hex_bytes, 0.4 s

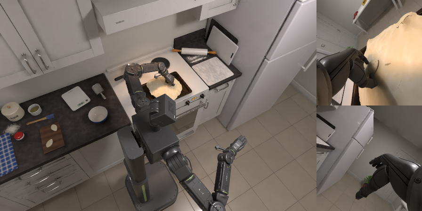R 518 1273 606, 39 78 49, 62 -62 48, 81, tips 13 -11 103, 18 89 104, 3 89 105, -11 90 102, -23 87 86. L 107 1397 1205, 10 98 14, -84 0 55, 18, tips 14 -18 90, 14 -61 92, 5 -37 54, -9 -35 48, -18 -34 44. Base. Camera 1465, 0 82 58, 100 0 0

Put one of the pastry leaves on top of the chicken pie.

800800800800800800000800800800800800800800800800800800800800800800800800800800800800CA47FE82F80F7F87C7811800800800800800800800800800800800800
